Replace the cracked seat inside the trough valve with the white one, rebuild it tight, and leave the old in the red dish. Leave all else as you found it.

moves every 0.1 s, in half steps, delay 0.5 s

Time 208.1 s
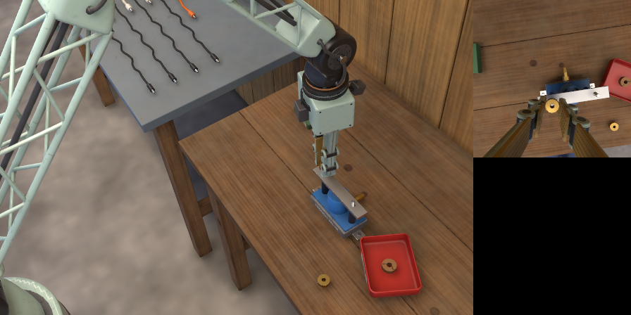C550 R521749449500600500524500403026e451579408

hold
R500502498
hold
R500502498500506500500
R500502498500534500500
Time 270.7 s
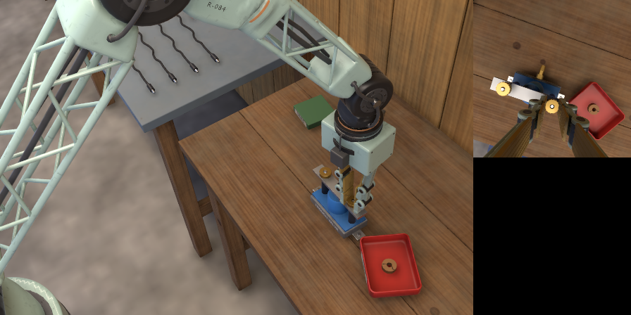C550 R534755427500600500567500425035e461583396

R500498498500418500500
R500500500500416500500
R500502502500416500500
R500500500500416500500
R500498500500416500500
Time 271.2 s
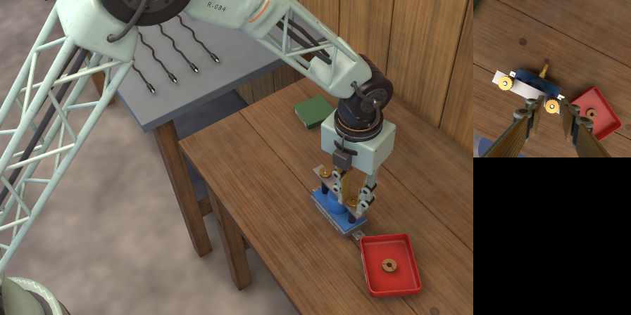C550 R534755427500600500587500452035e461583396

R500500500500416500500
R502500500500416500500
R500500500500416500500
R500500500500416500500
R500500500500416500500
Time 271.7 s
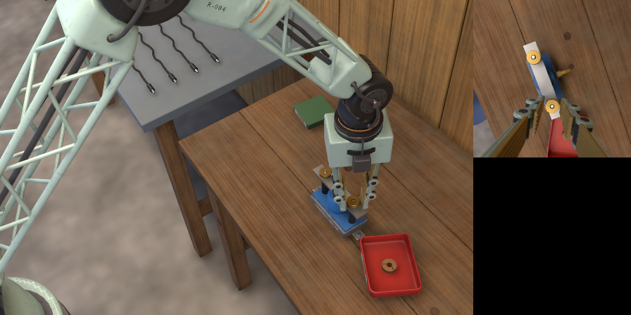C550 R534755426500600500597500526035e461583396

R500500500500416500500
R500500500500416500500
R500500500498416500500
R500500500498416500500
R500500500500416500500
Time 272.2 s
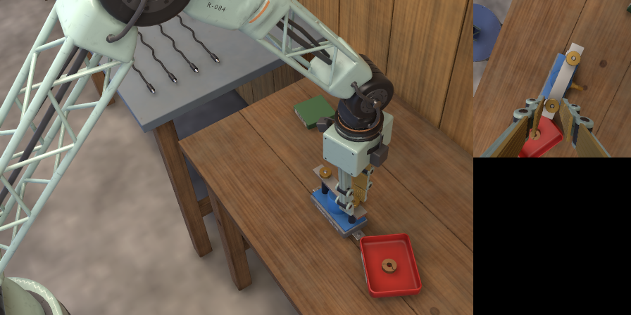C550 R534755427500600500557500582035e461583396

R500500500500416500500
R500500500500416500500
R500500500500416500500
R500500498500418500500
R500500500500418500500
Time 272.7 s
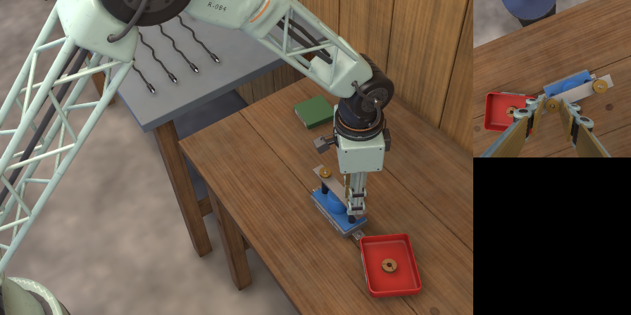C550 R534755427500600500484500599035e461583396

R500500502500416500500
R500500500500416500500
R500500500500416500500
R500500500500416500500
R500500500500416500500
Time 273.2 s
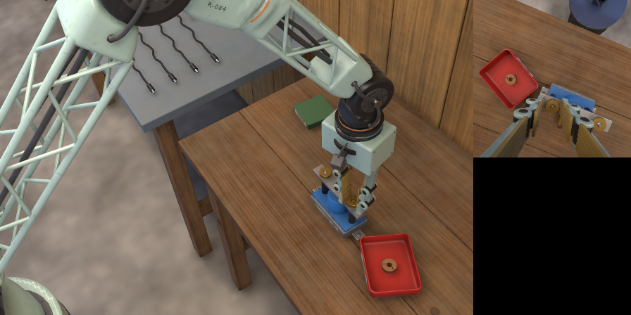C550 R534755426500600500420500560035e461583396

R500500500500416500500
R500500500500416500500
R500500500500416500500
R500500500500416500500
R500500500500416500500
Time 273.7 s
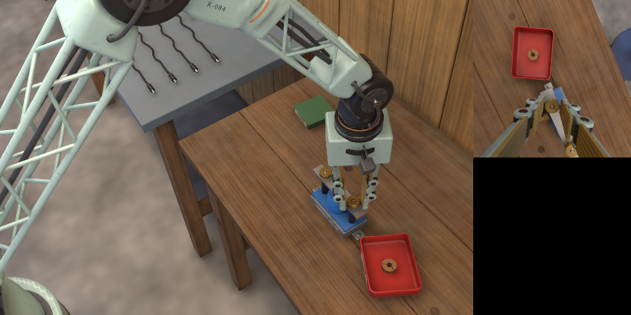C550 R534755427500600500401500488035e461583396

R500500500500416500500
R500500500500416500500
R500500500500420500500
R500500500500448500500
R500500500500480500500
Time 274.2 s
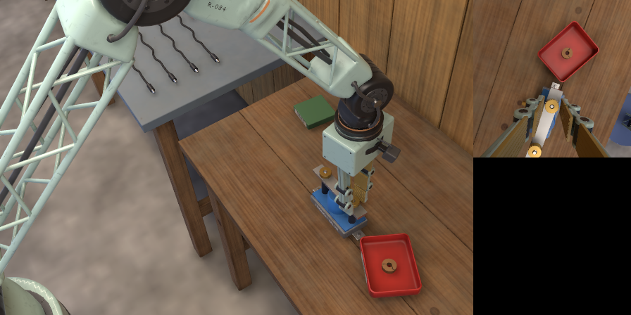C550 R534755427500600500438500422035e461583396

hold
R500500500500500500500
hold
R500500500500500500483
hold
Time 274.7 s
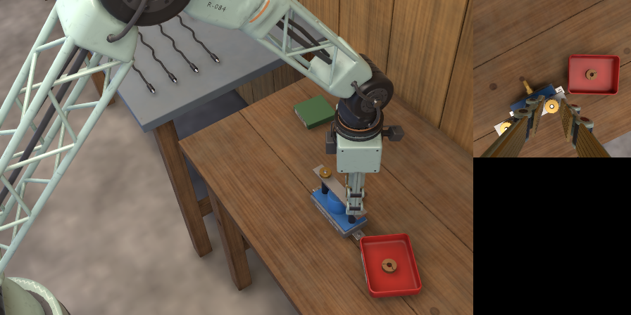C550 R534755427500600500495500400035e461583396

hold
hold
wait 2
R500500500500504500500
R500500500500532500490
R500500500500564500500
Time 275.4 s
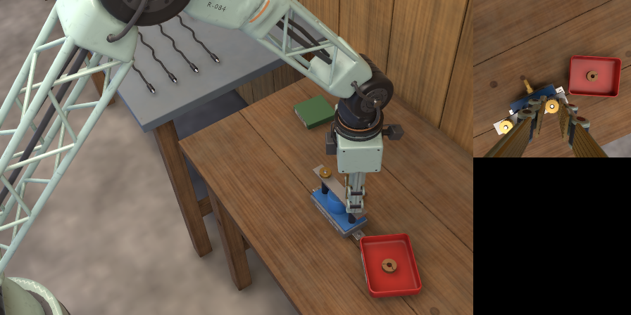C550 R534755427500600500495500400025e461583396

R500500498500580500500
R500500498500584500500
R500500500500584500500
R500500500500584500500
R500500500500584500500
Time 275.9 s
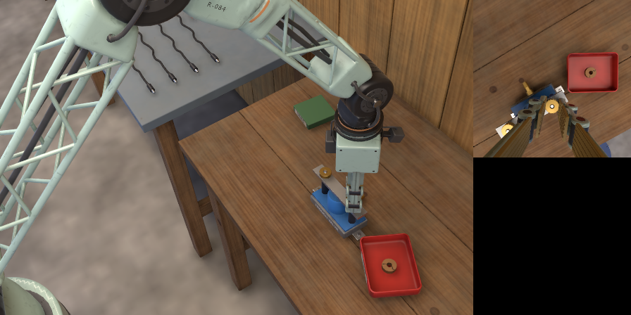C550 R534755427500600500472500404024e461583396

R500500500500584500500
R500500500500584500500
R500500500500584500500
R500500500500584500500
R500500500500584500500
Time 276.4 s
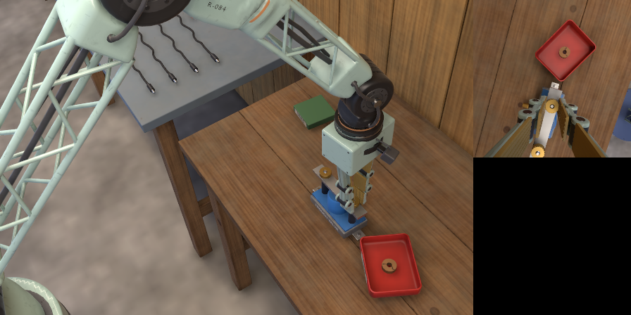C550 R534755427500600500413500450024e461583396

R500500500500584500500
R500500500500584500500
R500500500500584500500
R500500500500584500500
R500500500500584500500
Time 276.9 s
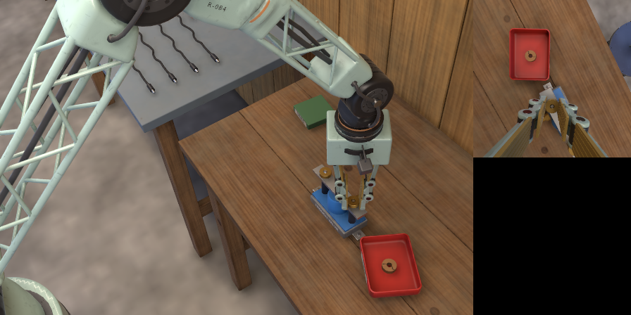C550 R534755427500600500405500532024e461583396

R500500500500584500500
R500500500500584500500
R500500500500584500500
R500500500500584500500
R502500500500584500500
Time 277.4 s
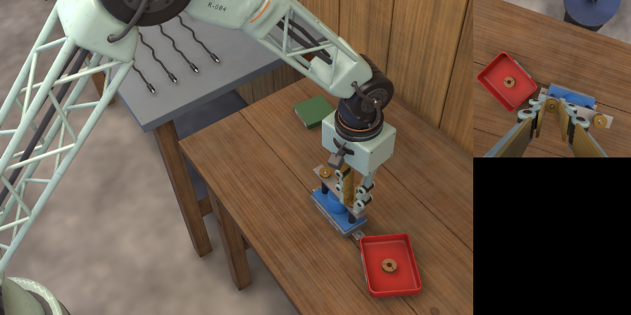C550 R534755427500600500454500589024e461583396

R502500498500584500500
R500500498500584500500
R500500500500584500500
R500500500500584500500
R500500500500584500500
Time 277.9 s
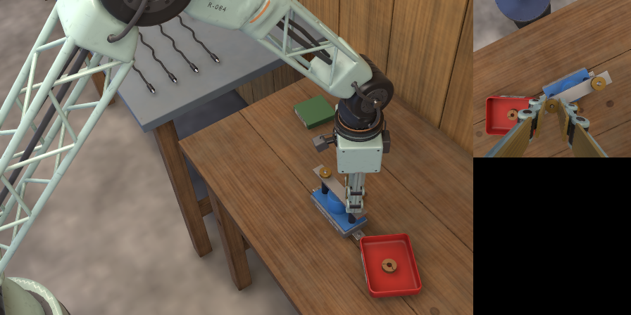C550 R534755427500600500521500598024e461583396

R502500498500584500500
R500500498500584500500
R500500498500584500500
R500500500500584500500
R500500498500584500500
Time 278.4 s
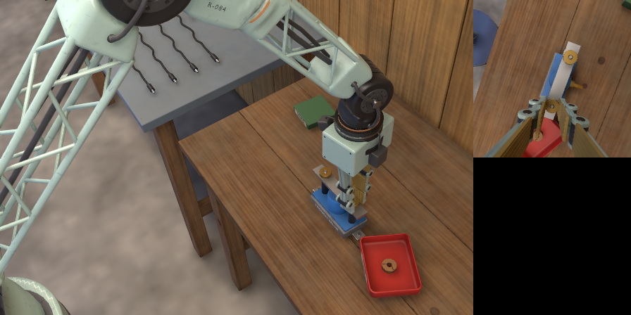C550 R534755427500600500587500549024e461583396

R500500498500584500500
R500500498500584500500
R500500498500584500500
R500500498500574500500
R500500498500544500500
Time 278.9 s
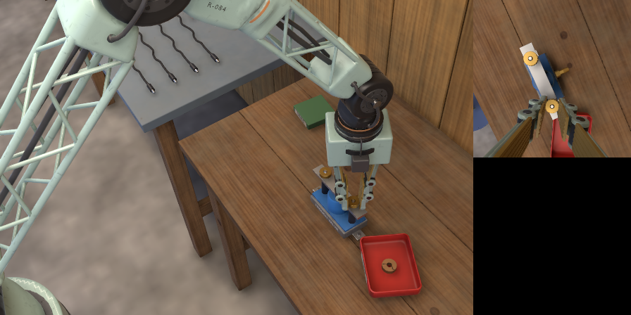C550 R534755427500600500597500474024e461583396

hold
hold
R500500500500500500500
hold
hold
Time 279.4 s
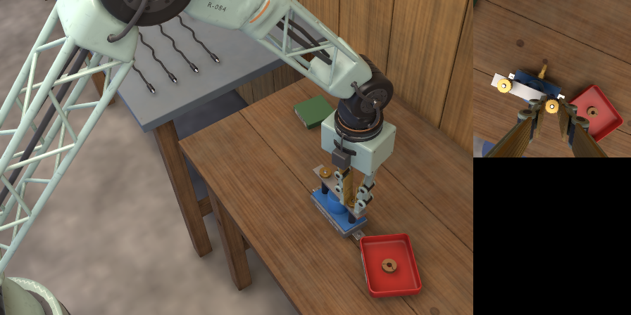C550 R534755427500600500567500426024e461583396

hold
hold
R500500500500500500510
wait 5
R500500500500482500500
R500500500500452500500
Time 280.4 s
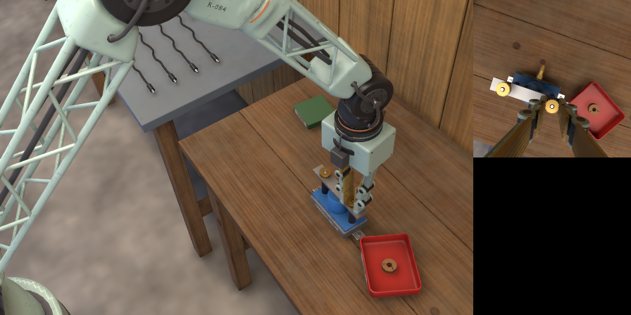C550 R534755427500600500566500425034e461583396

R500500498500430500500
R500500498500420500500
R500500500500416500500
R500500500500416500500
R500500500500416500500
R500500500500416500500
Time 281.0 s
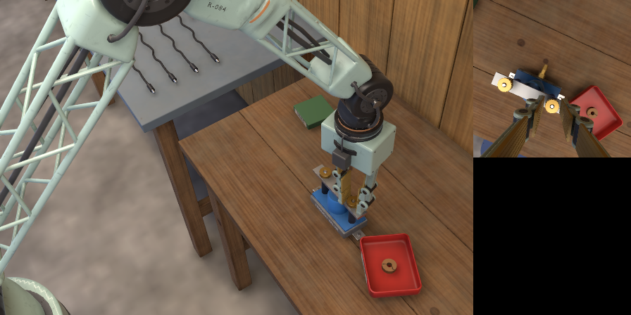C550 R534755427500600500581500442035e461583396

R500500500500416500500
R500500500500416500500
R500500500500416500500
R500500500500416500500
R502500500500416500500
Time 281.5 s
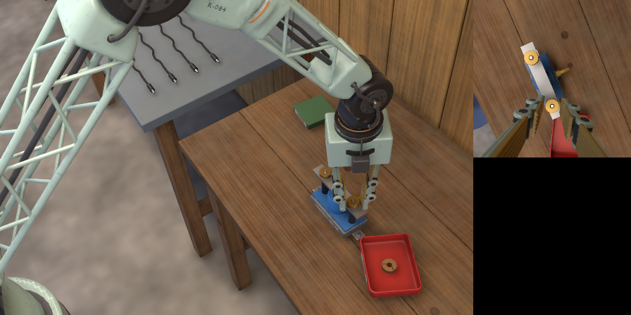C550 R534755426500600500598500521035e461583396

R502500500500416500500
R500500500500416500500
R498500500500416500500
R500500500500416500500
R500500500500416500500
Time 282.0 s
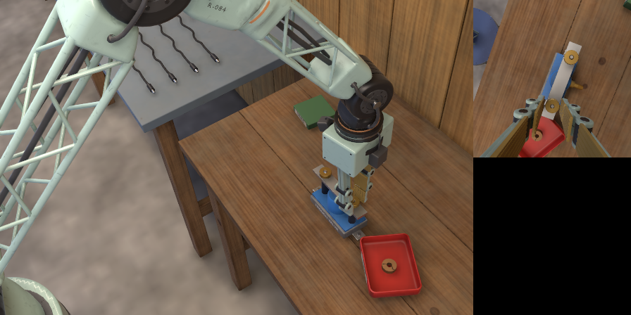C550 R534755426500600500561500579035e461583396

R500500500500416500500
R500500500500416500500
R500500500500416500500
R500500500500416500500
R500500500500416500500
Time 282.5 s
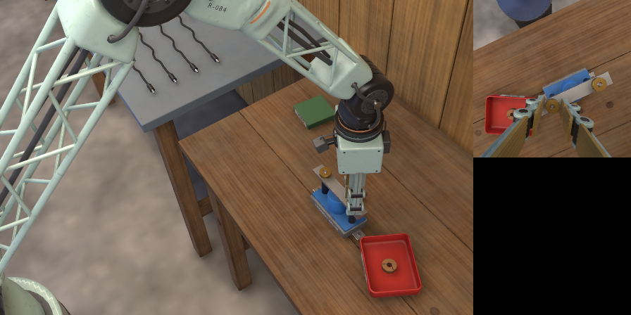C550 R534755427500600500481500598035e461583396

R500500500500416500500
R500500500500416498500
R500500500500416498500
R500500500500418500500
R500500500500418500500
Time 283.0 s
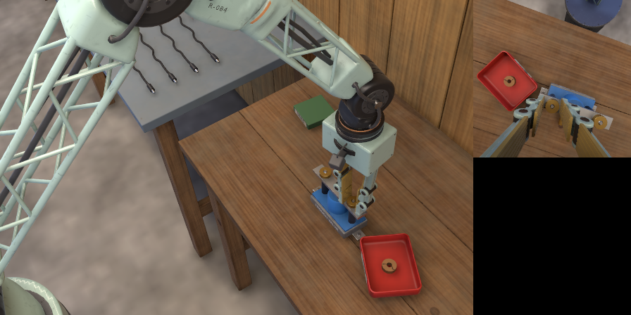C550 R534755427500600500423500563035e461583396

R500500500500416500500
R500500500500416500500
R500500500500416500500
R500500500500416500500
R500498500500416500500
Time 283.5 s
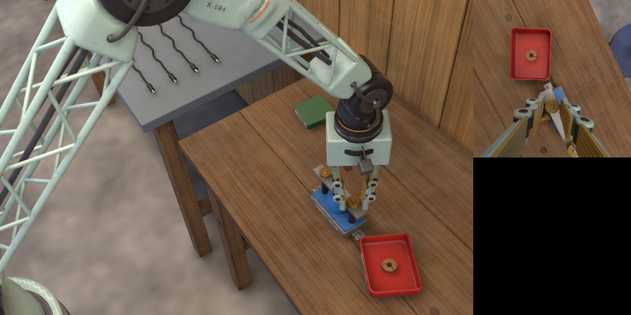C550 R534755426500600500400500492035e461583396

R500500500500416500500
R500500500500416500500
R500500500500416500500
R500500500500438500500
R500500500500470500500
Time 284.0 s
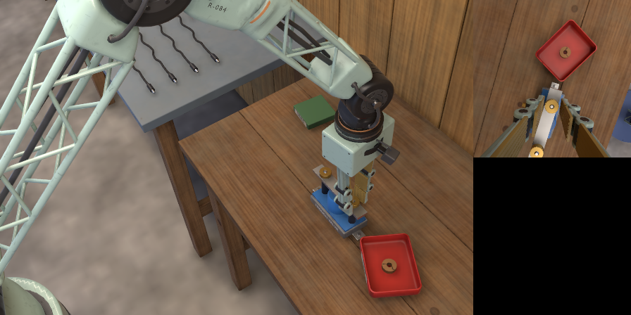C550 R534755426500600500434500425035e461583396

hold
hold
R500500500500502500483
hold
hold
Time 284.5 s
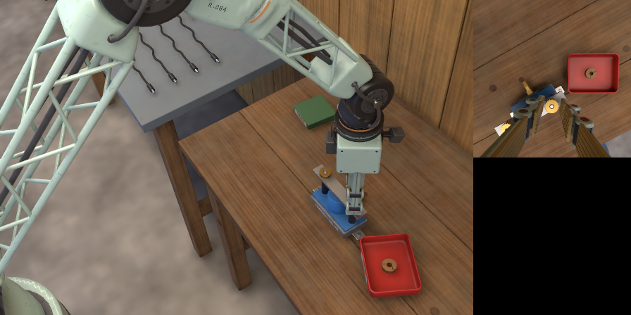C550 R534755426500600500494500400035e461583396

hold
hold
R500500500500522500500
R500500500500554500490
R500500500500576500500
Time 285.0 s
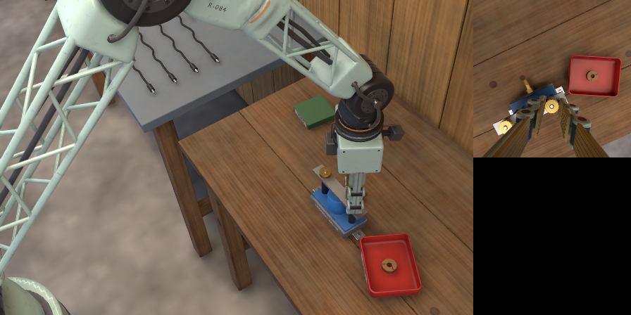C550 R534755427500600500495500400025e461583396

R500500500500584500500
R500500500500584500500
R500500500500584500500
R500500500500584500500
R500500500500584500500
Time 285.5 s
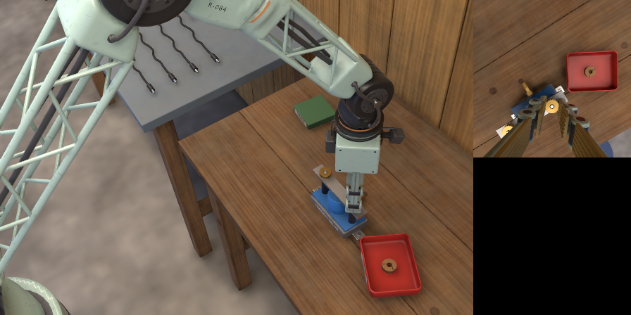C550 R534755427500600500463500407024e461583396

R500500500500584500500
R500500500500584500500
R500500500500584500500
R500500500500584500500
R500500500500584500500
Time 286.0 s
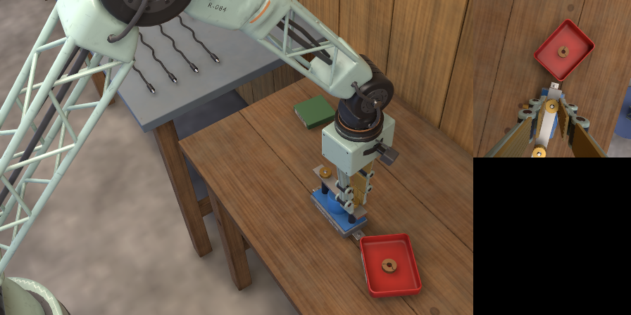C550 R534755427500600500409500459024e461583396

R500500500500584500500
R500500500500584500500
R500500500500584500500
R502500500500584500500
R502500500500584500500
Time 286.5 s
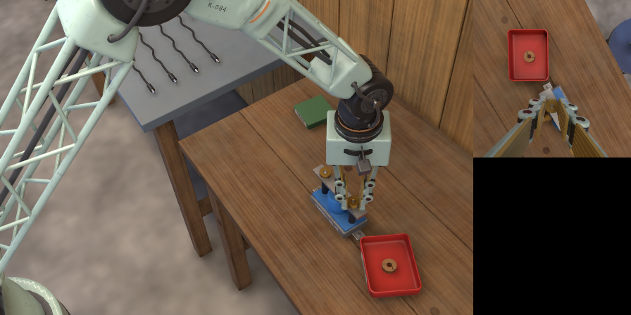C550 R534755427500600500404500527024e461583396

R502500500500584500500
R502500500500584500500
R502500500500584500500
R502500500500584500500
R502500500500584500500
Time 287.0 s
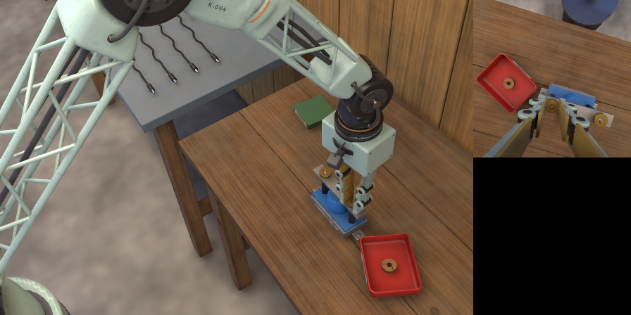C550 R534755427500600500450500586024e461583396

R502500500500584500500
R502500498500584500500
R502500498500584500500
R502500498500584500500
R500500500500584500500
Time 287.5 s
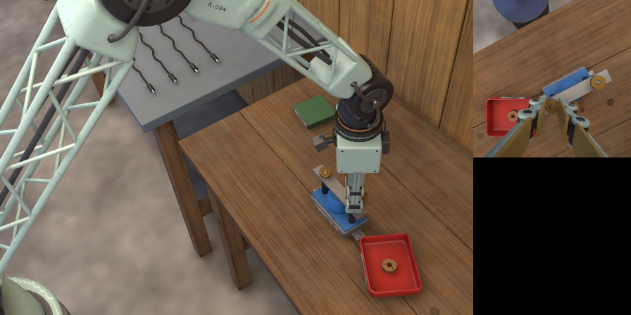C550 R534755427500600500531500595024e461583396

R500500498500584500500
R500500498500584500500
R502500498500584500500
R500500498500584500500
R500500498500584500500
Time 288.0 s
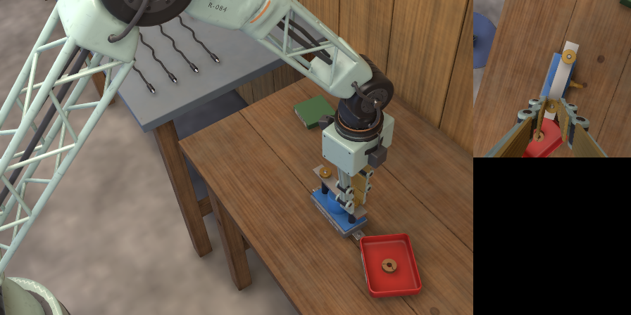C550 R534755427500600500589500546024e461583396

R500500498500584500500
R500500498500584500500
R500500498500582500500
R500500498500554500500
hold
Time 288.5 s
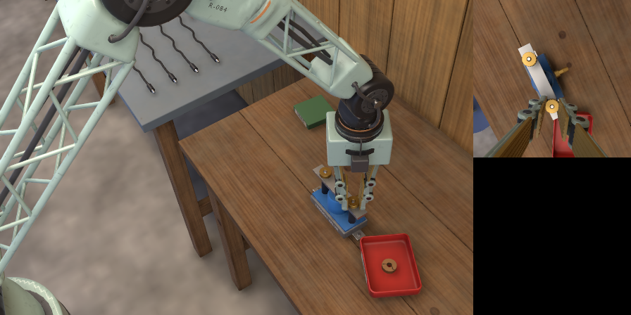C550 R534755427500600500598500479024e461583396

R500500498500502500500
hold
R500500498500500500510
hold
hold
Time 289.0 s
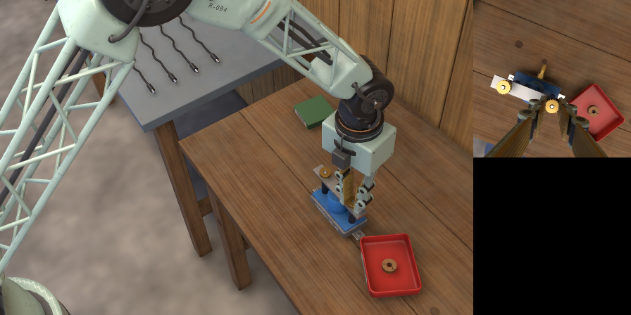C550 R534755427500600500567500426024e461583396

R500500500
R500500500500496500500
R500500500500468500500
R500500500500436500500
R500500500500418500500
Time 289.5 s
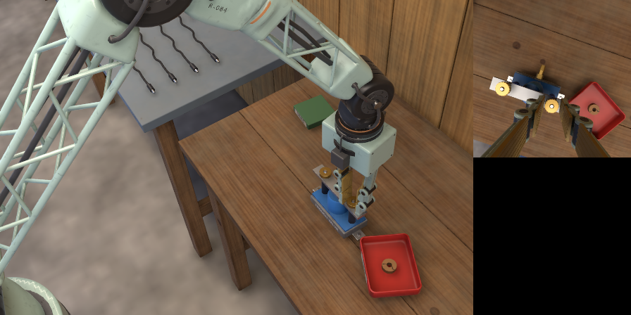C550 R534755426500600500566500425035e461583396

R500500500500416500500
R500500500500416500500
R500500502500416500500
R500500500500416500500
R500500500500416500500
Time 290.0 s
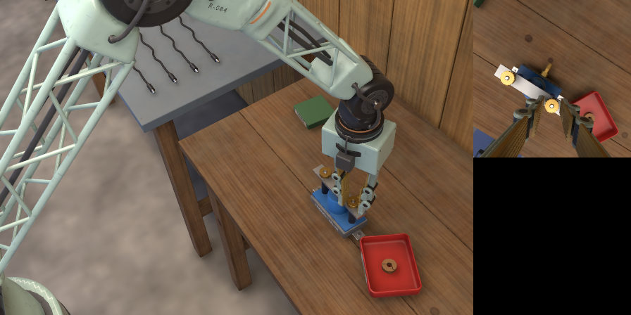C550 R534755426500600500593500463035e461583396

R500500500500416500500
R500500500500416500500
R500500500500416500500
R500500500500416500500
R500500500500416500500
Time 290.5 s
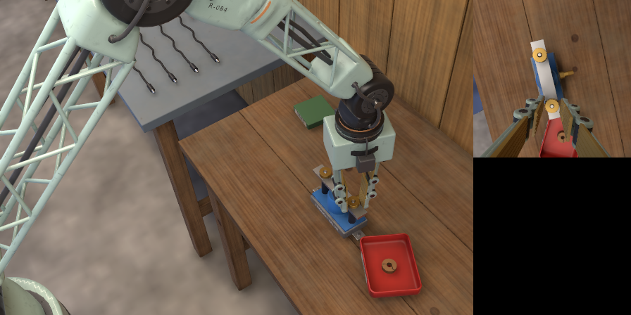C550 R534755426500600500595500531035e461583396

R500500500500416500500
R500500500500416500500
R500500500500416500500
R500500500500416500500
R500500500500416500500
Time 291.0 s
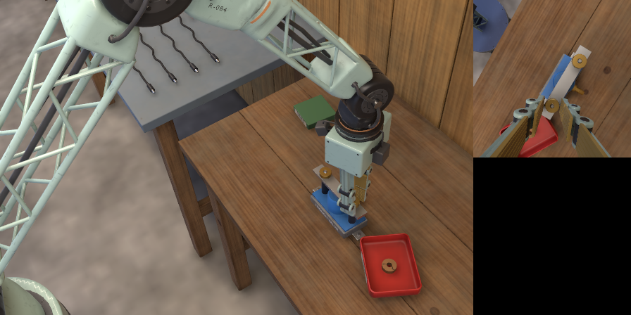C550 R534755426500600500540500592035e461583396

R500500500500418500500
R500500500500416500500
R500500500500416500500
R500500500500416500500
R500500500500416500500
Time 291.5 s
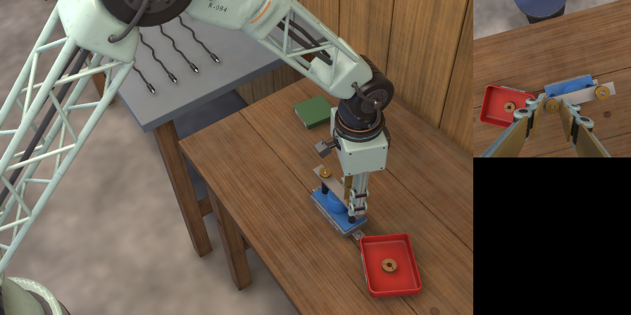C550 R534755427500600500465500594035e461583396

R500500500500416500500
R500500500500416500500
R500500500500416500500
R500500500500416500500
R500500500500416500500
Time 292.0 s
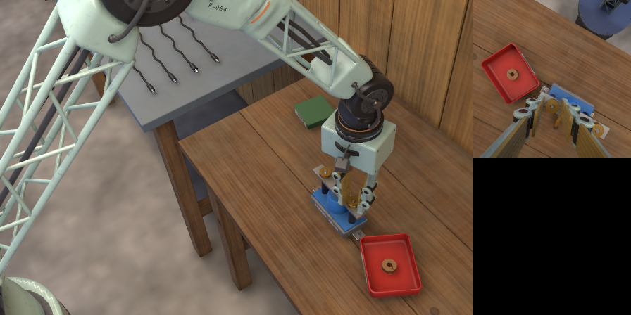C550 R534755426500600500413500550035e461583396

R500500500500416500500
R500500500500416500500
R500500500500416500500
R500500500500416500500
R500500500500418500500
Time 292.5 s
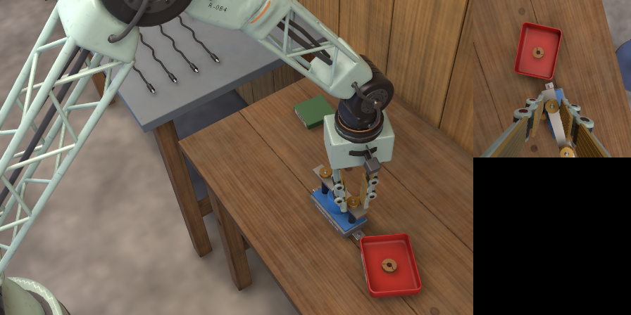C550 R534755426500600500403500475035e461583396

R500500500500418500500
R500500500500416500500
R500500500500426500500
R500500500500456500500
hold
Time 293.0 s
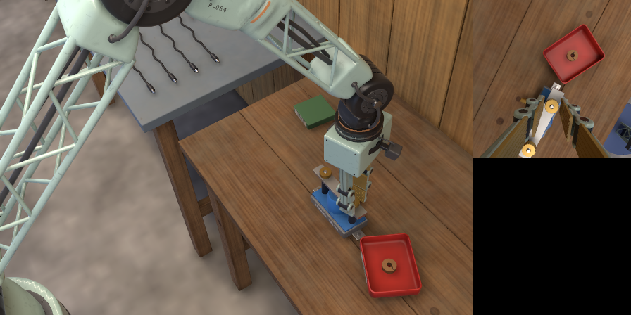C550 R534755426500600500454500411035e461583396

hold
R500500500500502500479
hold
hold
hold
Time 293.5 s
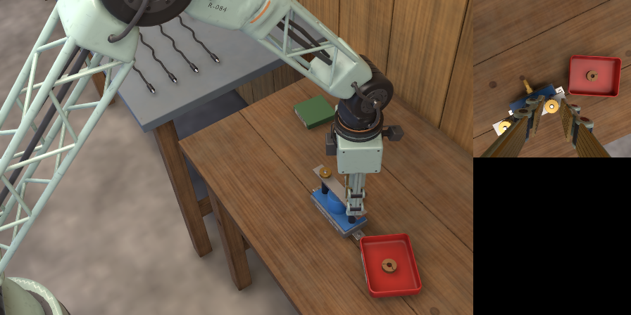C550 R534756426500600500495500400035e461583396

hold
hold
hold
R500500500500524500500
R500500500500558500500
R500500500500580500500
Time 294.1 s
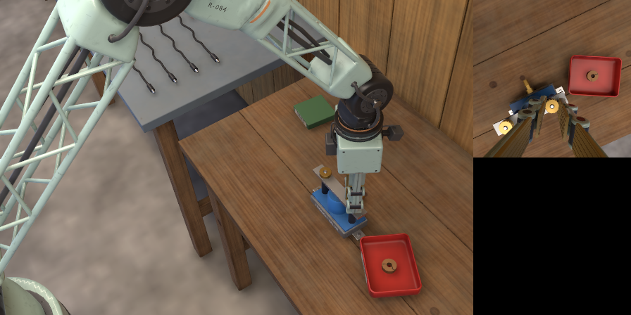C550 R534756427500600500495500400024e461583396

R500500500500584500500
R500500500500584500500
R500500500500584500500
R500500500500584500500
R500500500500584500500
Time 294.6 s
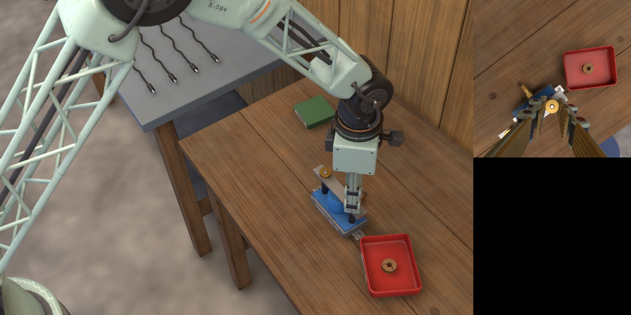C550 R534756427500600500461500408024e461583396

R500500500500584500500
R500500500500584500500
R500500500500584500500
R500500500500584500500
R500500500500584500500
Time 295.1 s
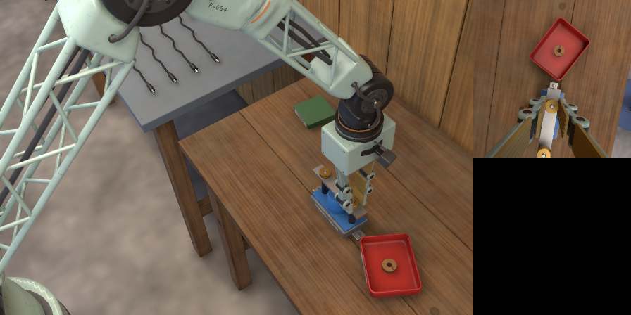C550 R534756427500600500408500461024e461583396

R500500500500584500500
R500500500500584500500
R500500500500586500500
R500500500500582500500
R500500500500564500500
